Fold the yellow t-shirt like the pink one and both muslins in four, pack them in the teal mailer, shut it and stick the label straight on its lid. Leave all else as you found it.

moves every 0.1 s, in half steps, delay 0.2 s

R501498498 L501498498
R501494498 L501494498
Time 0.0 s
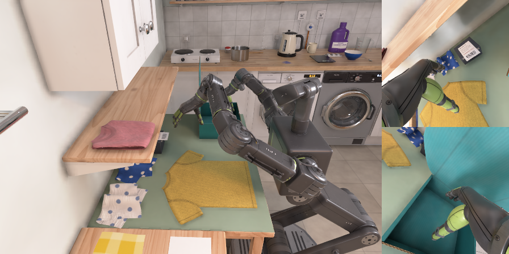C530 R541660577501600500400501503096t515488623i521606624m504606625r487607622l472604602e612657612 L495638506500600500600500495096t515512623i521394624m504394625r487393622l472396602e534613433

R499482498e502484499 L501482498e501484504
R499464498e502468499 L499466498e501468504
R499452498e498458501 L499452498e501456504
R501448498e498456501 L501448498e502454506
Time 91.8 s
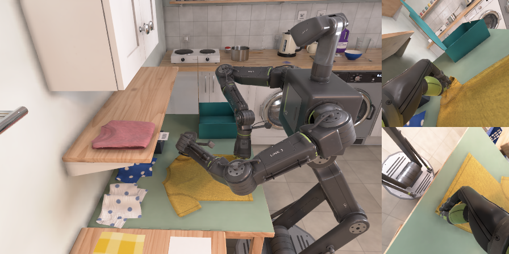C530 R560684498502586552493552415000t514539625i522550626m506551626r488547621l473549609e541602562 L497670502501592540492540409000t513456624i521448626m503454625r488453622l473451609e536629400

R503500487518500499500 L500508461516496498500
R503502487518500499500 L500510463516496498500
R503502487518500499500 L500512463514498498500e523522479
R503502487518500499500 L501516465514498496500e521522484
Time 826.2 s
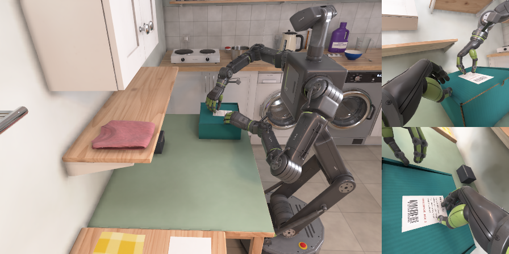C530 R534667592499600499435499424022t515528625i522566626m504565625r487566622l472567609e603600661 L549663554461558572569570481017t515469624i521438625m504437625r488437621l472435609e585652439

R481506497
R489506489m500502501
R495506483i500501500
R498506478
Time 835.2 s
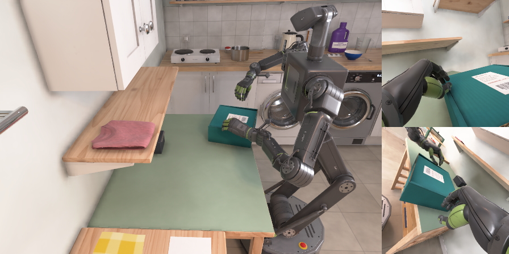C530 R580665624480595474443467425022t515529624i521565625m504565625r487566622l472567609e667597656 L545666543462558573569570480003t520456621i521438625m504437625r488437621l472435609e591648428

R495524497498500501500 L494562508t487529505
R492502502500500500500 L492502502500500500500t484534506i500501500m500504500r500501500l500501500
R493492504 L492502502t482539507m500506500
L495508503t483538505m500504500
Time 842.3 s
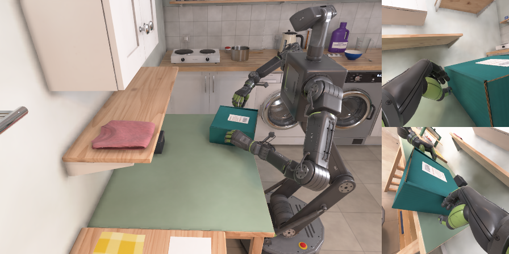C530 R574674612477594473440465429022t515529624i521565625m504565625r487566622l472567609e659600660 L548676531463557574568571479014t515468624i521438625m504439625r488438621l472436609e601645420

hold
hold
L500498500
R498498494 L501498502
R498498492 L501498504
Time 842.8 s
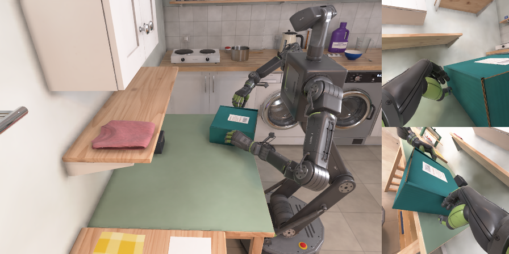C530 R574674611477594473440465429022t515529624i521565625m504565625r487566622l472567609e659600660 L548677532463557574568571479014t515468624i521438625m504439625r488438621l472436609e601646421

R498498492
R498498494 L501498502
R498498494 L503498503
R498498492 L503498503
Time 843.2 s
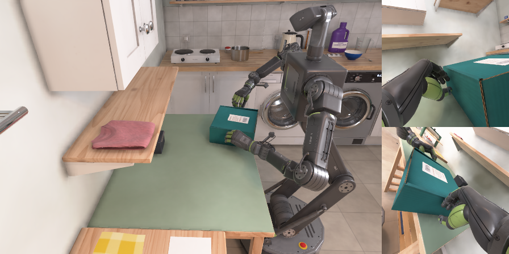C530 R574674610477594473440465429021t515529624i521564625m504565625r487566622l472567609e659600660 L548677532463557573568571479014t515468624i521438625m504439625r488438621l472436609e601646421

R498498492 L501500504
R498498492 L501500504
Ri500502500m501500500
hold
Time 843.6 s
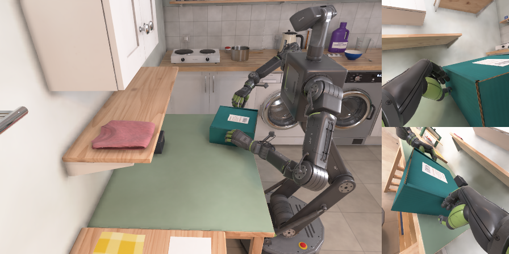C530 R573674609477593473440465429020t515529624i521563625m504565625r487566622l472567609e658600661 L549677533463557574568571479014t515468624i521439625m504439625r488438621l472436609e601647422

Ri500504501
R498500494i500505501 L503500503i501499501
Ri500505501m500502501
Ri500506501
hold
Ri501507501m500503501 Li501498501
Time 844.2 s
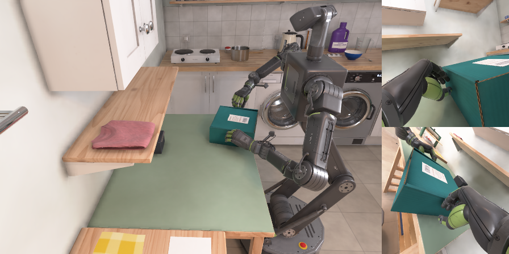C530 R573674609477593473439464429019t515529624i521562625m504563625r487566622l472567609e658600661 L549677533463557573568571480013t515468624i521439625m504439625r488438621l472436609e601647422

Ri501507502
Ri501508502
Rm500503501
Ri501508501 Li501497501
R497498497m500503501 L501502504
R490498501 L498502509499500498500
R485498504i501508501 L497500511499498498500
R485498504 L497500511
R485498504 L497500513500498500500i501498500
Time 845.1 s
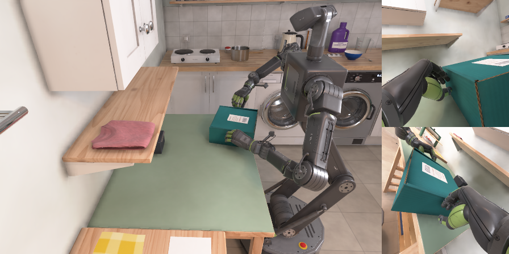C530 R573674610477593473439464429021t515529624i521564625m504565626r487566622l472567609e657600661 L548677534462557573568570480014t515468624i521439626m504439625r488438621l472436609e601648422

R486498504 L497500513
R486498504 L497500513500498500500
R485498504 L497500511
R485498504m500500499 L497500511500498500500
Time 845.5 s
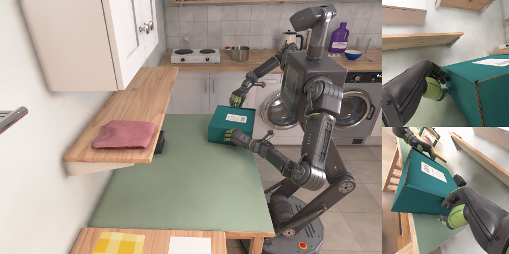C530 R570674612477593473439464429022t515529624i521564625m504566626r487566622l472567609e655600662 L547677535461557572569570482014t515468624i521439625m504439625r488438621l472436609e600649424

R485498504m500499499 L497500513
R485498504500500500500m500498499 L497500513502498499500
R483498505i501508501 L497500513
R481496507m500499500 L496500516500498500500
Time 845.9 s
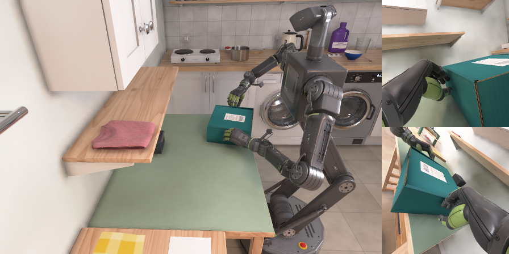C530 R567675614477593473439465429022t515529624i521564625m504566625r487566622l472567609e653601662 L546677537459557571569570483014t515468624i521438625m504439625r488438621l472436609e600651426

R481496507 L496500516499498498500
R483498505 L496500516499498498500
R483498505 L497500513500498500500
R483496505 L497500513500498500500
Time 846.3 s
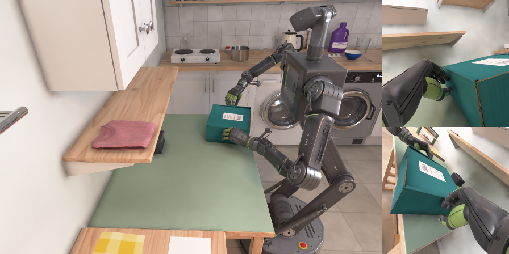C530 R563674617477593473439464429021t515529624i521564625m504565625r487566622l472567609e650601663 L544677539457557570570570486014t515468624i521438625m504439625r488438621l472436609e599653429

R483496505 L496500516500498500500
R486498504 L497500513500498500500
hold
hold
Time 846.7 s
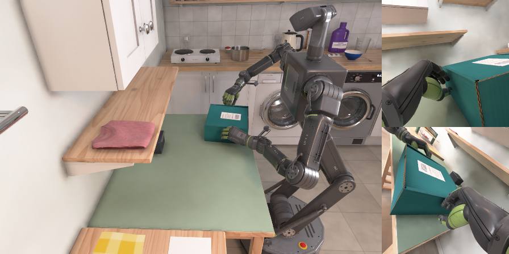C530 R559674619477593473439464429021t515529624i521564625m504565625r487566622l472567609e646601664 L543677541455557569570570487014t515468624i521438625m504439625r488438621l472436609e598655432

Li501499501
hold
R495496495i500508502 L502500508
R490496501 L499500513500500500500
R485496504 L498500515500498500500
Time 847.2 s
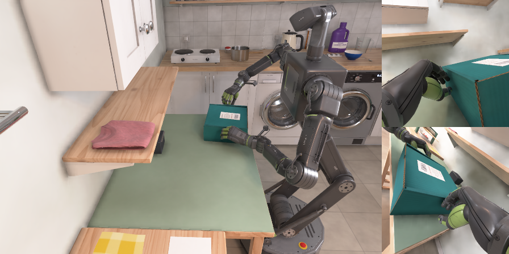C530 R559675620477594473439465429021t515529624i521565625m504565625r487566622l472567609e645601664 L543677542454557568570570488014t515468624i521438626m504439625r488438621l472436609e598655432

R483498507i501508501 L496500516500496500500
R483498507 L496500516i501499500
R483496507 L498500515500498500500
R483496505i502507500 L498500515500498500500
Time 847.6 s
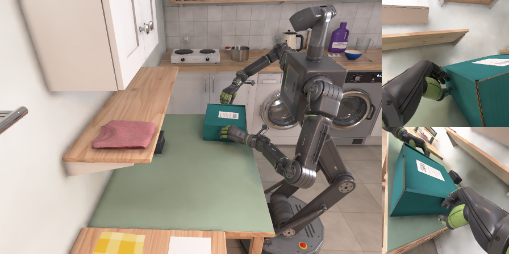C530 R555675623477594473439465429022t515529624i520565626m504565625r487566622l472567609e643600664 L541677544452557567570570490014t515468624i521438626m504439625r488438621l472436609e598657435

R483496505 L498500517500498500500
R485496504499498502500i501507500 L498500515500498500500
R486496504 L498500515499498498500
R486496504 L498500515499498498500
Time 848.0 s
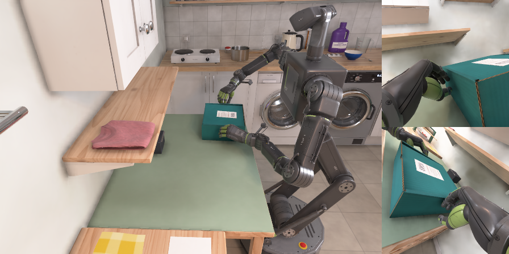C530 R552675625477593473439464429021t515529624i521564625m504565625r487566622l472567609e639600665 L540677546450557566570571492014t515468624i521439625m504439625r488438621l472436609e598659438

R486498504i501508502 L498500515500498500500
R486498504 L497500513
R488496501 L497500513500498500500
R488496501 L497500513
